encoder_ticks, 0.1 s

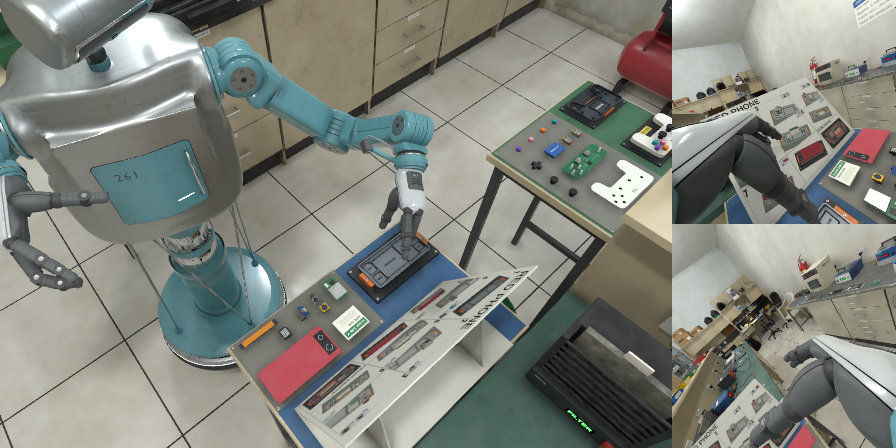R joints 84 35 -40 141 45 -98 148, 449 -67 428, 47 85 -23, 84 -51 -19, 96, tips 15 -12 123, 21 106 124, 4 106 125. L joints 11 39 33 110 77 -77 -7, 472 405 164, 30 -44 -85, -92 10 -38, 72, tips 15 12 123, 15 -105 124, 6 -43 74. Torso joints 310. Base. Camera 907 107 930, -54 22 -81, 40 91 -2
3007,2445,1595,3653,2562,936,3728,96,15,-12,123,21,106,124,4,106,125,2173,2487,2425,3299,2918,1175,1971,72,15,12,123,15,-105,124,6,-43,74,310,0,0,2048

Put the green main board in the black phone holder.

3008,2445,1596,3653,2563,935,3728,96,15,-12,123,21,106,124,4,106,125,2153,2506,2439,3291,2896,1085,2024,72,15,12,123,15,-106,124,6,-43,74,310,0,0,2048
